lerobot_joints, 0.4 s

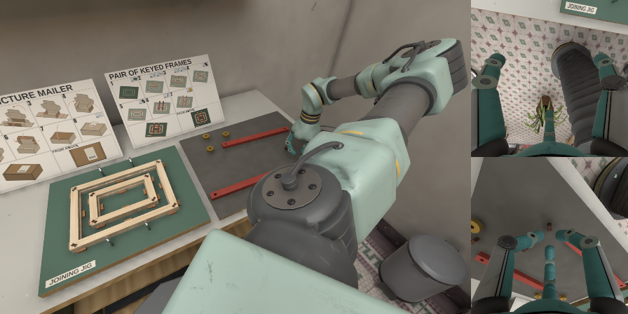R joints 66 117 -104 89 -94 64 66, 88 -711 63, 0 0 -100, 46 89 0, 23, tips 0 -19 146, 17 10 147, -17 10 147. L joints 108 27 -94 107 -108 109 -45, 444 85 279, 0 0 -100, 0 -100 0, 142, tips 0 82 147, 71 -41 147, -71 -41 147. Torso joints 440. Base. Head -65 44. Camera 58 -78 619, 30 -65 -70, -91 -42 0
{"right_j1.pos": 66.0, "right_j2.pos": 117.2, "right_j3.pos": -104.4, "right_j4.pos": 89.1, "right_j5.pos": -93.6, "right_j6.pos": 63.9, "right_j7.pos": 66.0, "right_grip.pos": 16, "right_thumb_x.pos": 0.0, "right_thumb_y.pos": -19.4, "right_thumb_z.pos": 146.4, "right_index_x.pos": 17.1, "right_index_y.pos": 9.9, "right_index_z.pos": 146.7, "right_middle_x.pos": -17.0, "right_middle_y.pos": 10.4, "right_middle_z.pos": 147.1, "left_j1.pos": 108.4, "left_j2.pos": 27.0, "left_j3.pos": -93.8, "left_j4.pos": 107.2, "left_j5.pos": -108.0, "left_j6.pos": 108.9, "left_j7.pos": -45.4, "left_grip.pos": 100, "left_thumb_x.pos": 0.0, "left_thumb_y.pos": 82.0, "left_thumb_z.pos": 146.6, "left_index_x.pos": 71.1, "left_index_y.pos": -41.0, "left_index_z.pos": 146.5, "left_middle_x.pos": -71.1, "left_middle_y.pos": -41.0, "left_middle_z.pos": 146.5, "t1.pos": 439.7, "forward.pos": 0.0, "left.pos": 0.0, "turn_left.pos": 0.0, "pan.pos": -65.4, "tilt.pos": 44.2}

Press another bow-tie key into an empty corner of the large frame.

{"right_j1.pos": 67.9, "right_j2.pos": 114.8, "right_j3.pos": -109.5, "right_j4.pos": 87.2, "right_j5.pos": -92.1, "right_j6.pos": 59.8, "right_j7.pos": 62.4, "right_grip.pos": 16, "right_thumb_x.pos": 0.0, "right_thumb_y.pos": -19.3, "right_thumb_z.pos": 146.4, "right_index_x.pos": 17.0, "right_index_y.pos": 9.8, "right_index_z.pos": 146.7, "right_middle_x.pos": -16.9, "right_middle_y.pos": 10.0, "right_middle_z.pos": 146.2, "left_j1.pos": 108.4, "left_j2.pos": 26.9, "left_j3.pos": -93.8, "left_j4.pos": 107.1, "left_j5.pos": -108.0, "left_j6.pos": 108.9, "left_j7.pos": -45.3, "left_grip.pos": 100, "left_thumb_x.pos": 0.0, "left_thumb_y.pos": 82.0, "left_thumb_z.pos": 146.6, "left_index_x.pos": 71.1, "left_index_y.pos": -41.0, "left_index_z.pos": 146.5, "left_middle_x.pos": -71.1, "left_middle_y.pos": -41.0, "left_middle_z.pos": 146.5, "t1.pos": 439.7, "forward.pos": -0.1, "left.pos": 0.0, "turn_left.pos": 0.0, "pan.pos": -65.4, "tilt.pos": 44.2}
